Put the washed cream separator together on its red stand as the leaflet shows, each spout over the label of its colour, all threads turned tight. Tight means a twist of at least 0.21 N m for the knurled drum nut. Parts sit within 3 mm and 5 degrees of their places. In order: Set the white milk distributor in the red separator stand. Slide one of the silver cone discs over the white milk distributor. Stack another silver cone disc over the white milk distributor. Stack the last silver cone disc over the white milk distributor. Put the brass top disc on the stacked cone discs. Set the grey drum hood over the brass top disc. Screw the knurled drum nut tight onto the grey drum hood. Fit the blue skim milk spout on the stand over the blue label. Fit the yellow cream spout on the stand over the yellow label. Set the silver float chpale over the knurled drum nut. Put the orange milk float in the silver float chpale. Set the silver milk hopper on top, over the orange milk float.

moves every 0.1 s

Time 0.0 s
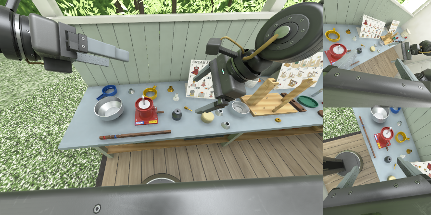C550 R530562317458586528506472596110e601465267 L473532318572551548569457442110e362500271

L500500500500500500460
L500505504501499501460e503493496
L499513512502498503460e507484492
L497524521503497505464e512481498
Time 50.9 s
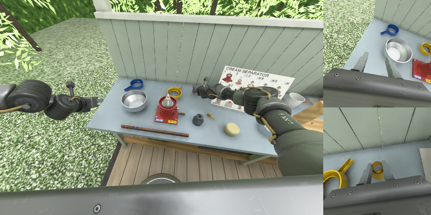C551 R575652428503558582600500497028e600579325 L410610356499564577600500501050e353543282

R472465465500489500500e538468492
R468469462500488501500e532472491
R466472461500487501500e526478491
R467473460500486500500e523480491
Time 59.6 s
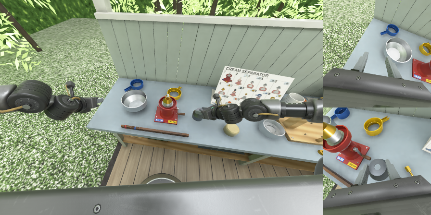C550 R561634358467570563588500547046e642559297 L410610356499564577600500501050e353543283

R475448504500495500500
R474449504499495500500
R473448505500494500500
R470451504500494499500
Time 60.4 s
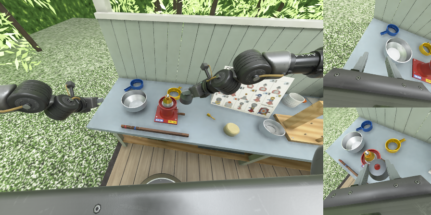C550 R533598362457571556579500561046e624530314 L410610356499564577600500501050e353543283

R453485507500494500500e462485523
R462493506500495500500e468492518
R476497504
hold
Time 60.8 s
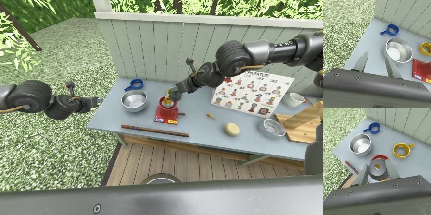C551 R519595365454571553576500565046e611525322 L411610356499564577600500501050e353543282

R499499500
hold
hold
R493501507
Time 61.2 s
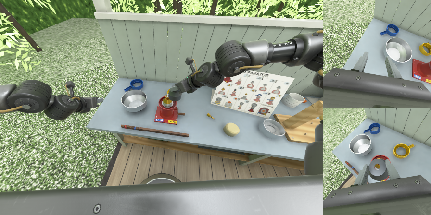C550 R519595365454571554576500565046e610525322 L410610356499564577600500501050e353543283

R486503515
R480507523500500501500
R479510524
R485517517
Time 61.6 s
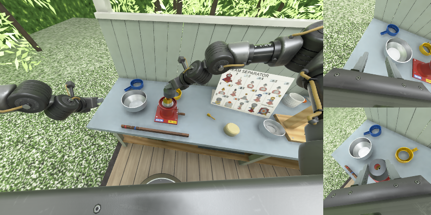C551 R511598374454571553576501565046e603529326 L410610356499564577600500501050e353543282

R493523507
R500527501
R501527499e500519503
R501527499e499518503
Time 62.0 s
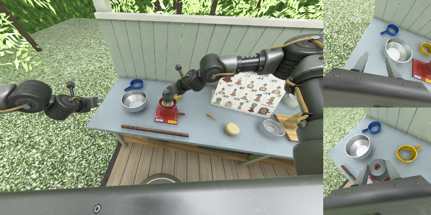C550 R510609375454571553576501565046e601537329 L410610356499564577600500501050e353543283

R500526500e500519502
R500524500e499517502
R500518500
R500514499
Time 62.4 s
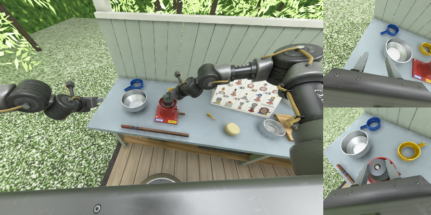C551 R510618375454571554576501565046e601543329 L410609356499564577600500501050e353542282

R500511499
R500507499
hold
hold
R501501500500499500520
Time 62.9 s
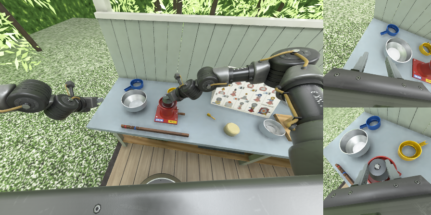C550 R510620375454570554576500565046e601546330 L410610356499564577600500501050e353542283

hold
hold
hold
hold
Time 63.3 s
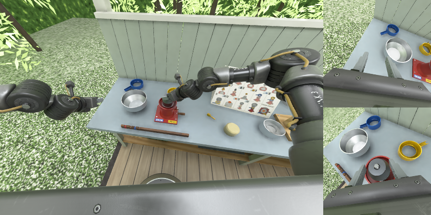C550 R510621375453571553575500566066e601546330 L410610356499564577600500501050e353542283

hold
R501497497
R505492494
R509484490
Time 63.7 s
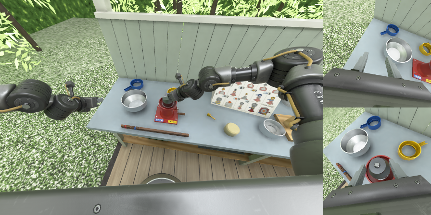C550 R512619373453570553575501566066e602545329 L410610356499564577600500501050e353542283

R513478485
R514477484
R511481487
R507488492
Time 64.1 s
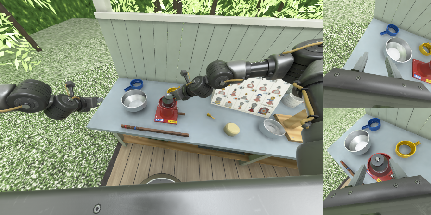C550 R516610368453570553575500566066e608539326 L410609356499564577600500501050e353542283

hold
hold
hold
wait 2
B500500495
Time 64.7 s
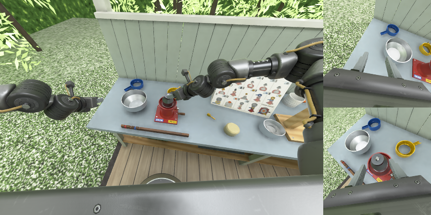C550 R517610367453570553575500566066e609538325 L410609356499564577600500501050e353542283

B500500488
B500500477
R502500500 B500500469
R502500500500501500500 L502500501 B500500460
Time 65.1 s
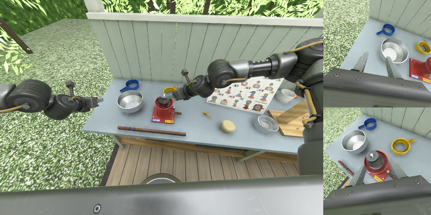C550 R517610367453571553575500566066e609538325 L411610356499564577600500501050e353542283

B500500452
R501499500 B500500444
L501499500 B500500437
B500500431
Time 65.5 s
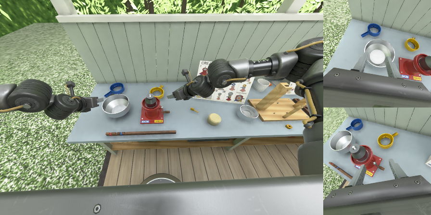C550 R517609367454571554576500565066e609537325 L411610357499564577600500501050e354542283

L502499500 B500500427
R501500499 B500500422
B500500419
B500500416
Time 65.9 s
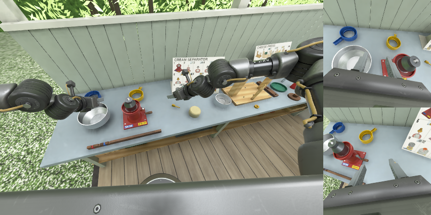C550 R517609367454571554576500565066e609537325 L411610357499564577600500501050e354542283

B500500414
B500500414
R501500500 B500500416
B500500417
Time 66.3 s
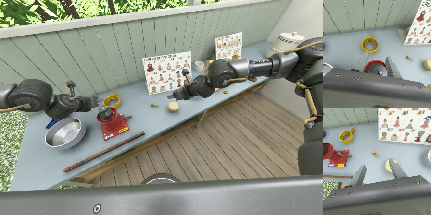C551 R517610367454571554576500565066e609537325 L411610357499564576600500501050e353542283

B500500419
B500500422
B500500429
B500500432
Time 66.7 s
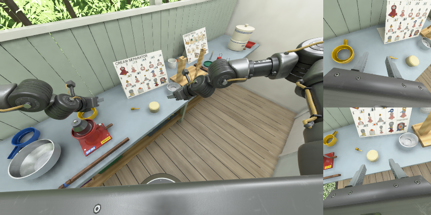C551 R517610367454571554576500565066e609537325 L411609357499564576600500501050e353542283

B500500439
B500500446
R499500499 L499500499 B500500455
B500500463
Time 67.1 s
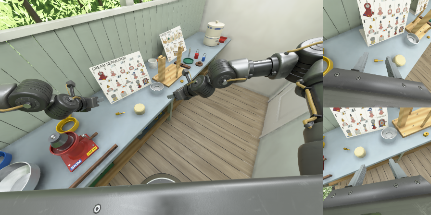C550 R517610367454570554576500565066e609537325 L411609357499564577600500501050e353542283

R498500500 B500500472
B500500481
L499500499 B500500490
R499499500 L498500499 B503500493
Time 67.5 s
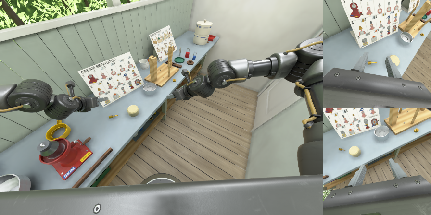C550 R517610367454571554576500565066e608537325 L411610356499564577600500501050e353542283

B511500486
B522499472
R502502503 L502501504 B532499457
L504502506 B541498445
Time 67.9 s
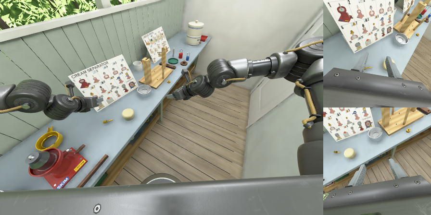C550 R517609367454570554576500565066e609537327 L411609357500564577600499501050e354543284

B549497435
R502501501 L502500501 B554496427
R502500500 B556496425
B557496425
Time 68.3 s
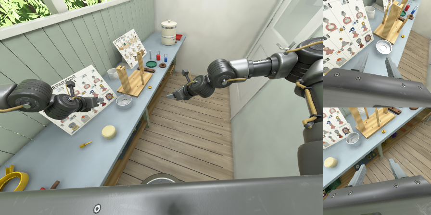C551 R517610367454571554576500565066e609537325 L411610356499564577600500501050e354542283

B557496426
B552497431
B546497439
B538498450
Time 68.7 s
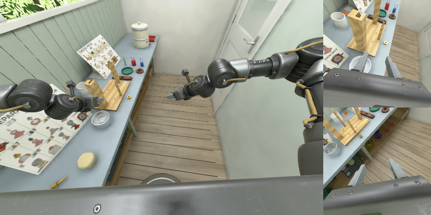C551 R517610367454571553576501565066e609537324 L411610356499565576600500501050e353542282

B529498462
R499498497 B517499477
R498499498 L498499497 B507499490
R497498497 L497499496
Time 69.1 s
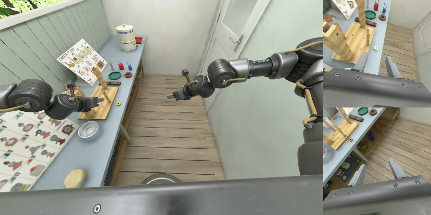C551 R517610367454571553576501565066e608537324 L411610356499565576600500501050e353542282

hold
hold
L501500501
hold
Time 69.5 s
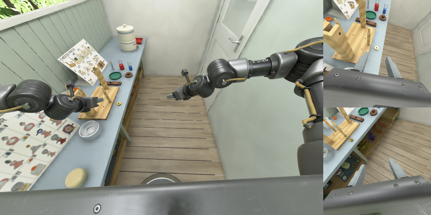C550 R517609367454571554576500565066e608537326 L410610356499564577600500501050e353543283

hold
hold
hold
hold
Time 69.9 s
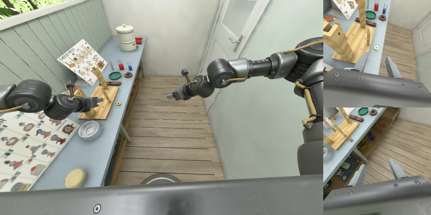C550 R517609367454571554576500565066e608537326 L410610356499564577600500501050e353543283

L501501501500500500510 B500500500
L501509506
L501518512499500500500
L501530520498500500500
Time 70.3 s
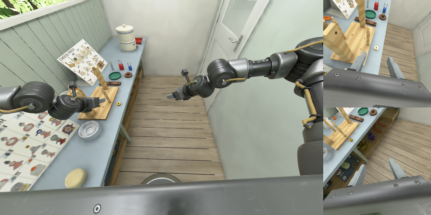C550 R517609367454571554576500565066e608537326 L411613359499565576600500501060e354545284

L502540527498500500500
L502545530498499500500e515523521
L502546531498499500500
L503545530498500500500
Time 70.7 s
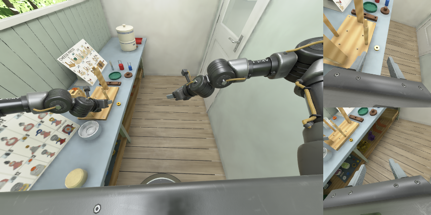C550 R517609367454571554576500565066e608537325 L411631371498567574600500502060e359554292

L503545530498500500500
L502545530498500500500
L502544529498500499500
L502535523498500499500e522519518
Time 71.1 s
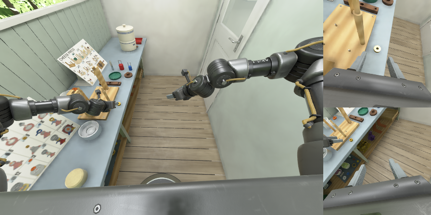C550 R517609367454571554576500565066e608537325 L412650383498570571600500502060e368565301

L502524516e517511514
L502512509e511506509
Le504503503
L500500500
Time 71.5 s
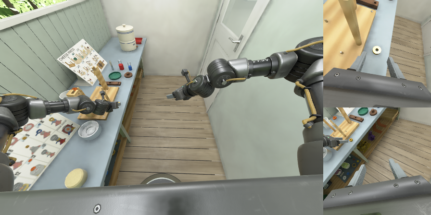C550 R517609367454571554576500565066e608537325 L413656388499571571600500502060e373568305

hold
L500501501
L500507508
L500513515500499501500
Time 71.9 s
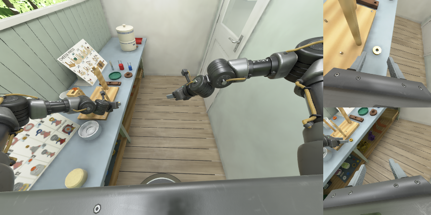C550 R517609367454571554576500565066e608537326 L413657389499571571600499502060e374569306

L499518520
L499520522
L499519519
L500515515
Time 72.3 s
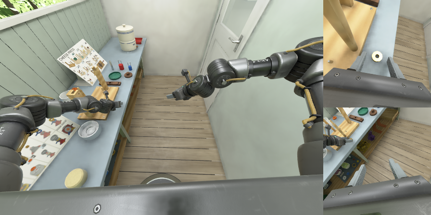C551 R517609367454571554576500565066e608537325 L412665397498571571600500503060e382575310

L500508509500500500500
hold
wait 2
L500500499500500500460
L500500500500500500460
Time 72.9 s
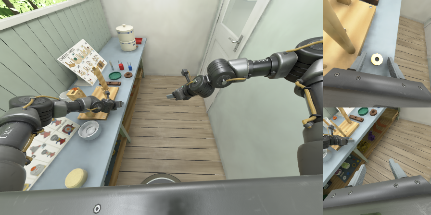C550 R517609367454571554576500565066e608537326 L412667399498571571600500503060e384577311

L500500500500500500460
L500500500500500500460
L500500499500500500460
L500500500500500500468
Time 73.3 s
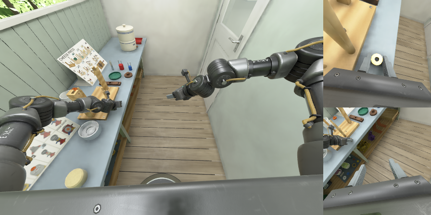C550 R517609367454571554576500565066e608537326 L412668399498571571600500503031e384577311

L500498500
L501489499500501500500
L502477497500502500500
L508466488500506500500
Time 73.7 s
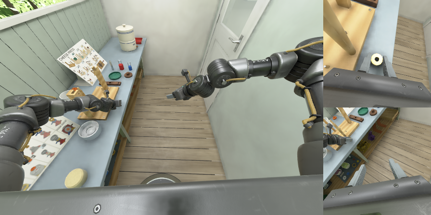C551 R517609367454571554576500565066e608537325 L413663399499571571600500502031e382574310

L516460477500511500500
L521461467500515500500
L524465463500517500500
L527466461500518499500e476474482
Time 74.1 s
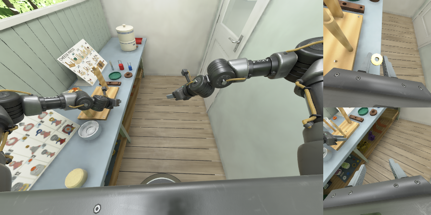C550 R517609367454571554576500565066e608537326 L421648387511571570599501483031e371563304

L527466461499519499500
L527467461499519500500
L527466459500519500500
L527467459500518500500
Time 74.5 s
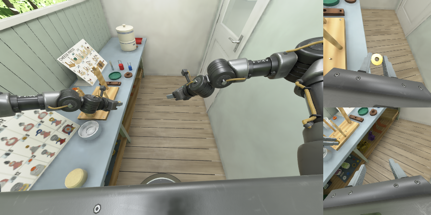C550 R517609367454571554576500565066e608537325 L431634370529571564591500458031e363554297

L526467460500518500500
L526466460500519500500
L526466460499519499500e492479489
L526467459499518499500e494478490
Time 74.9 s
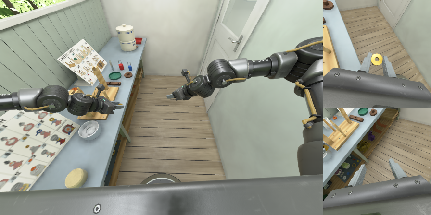C550 R517609367454571554576500565066e608537325 L442620354545571555577500437031e358546291

L525468460499518500500
L521474467500515500500
L516480476500511500500
L508490487500506500500
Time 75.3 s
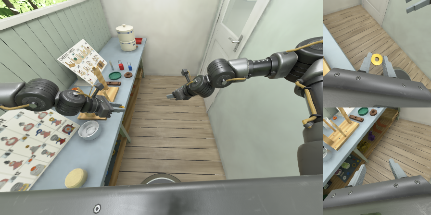C550 R517609367454571554576500565066e608537326 L450609340555571544563500422031e356540288

hold
hold
hold
hold
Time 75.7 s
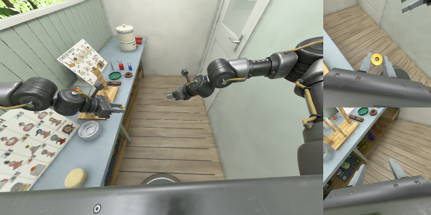C550 R517609367454571554576500565066e608537325 L451608339556571543561500421031e356539288

B495500498
B485500496
B473500492
B462500488
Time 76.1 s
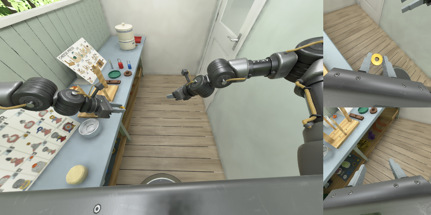C551 R517610367454571553576501565066e608537326 L451609339556571543561500421031e356539288

B454501484
L501498497 B445501482
B439501482
B433501482
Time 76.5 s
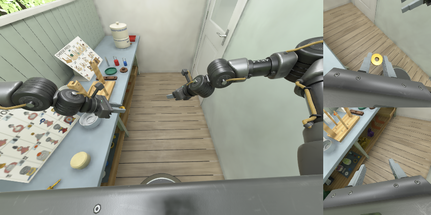C551 R517610367454571553576501565066e607537329 L451609339556571543561500421031e356539289

B431502480
B431502480
B432501482
B433501484
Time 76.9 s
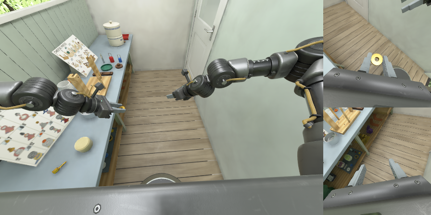C550 R517609367454570554576500565066e607537330 L451608339556571543561500421031e356539291

B437501483
B445501484
B452501487
B461501489
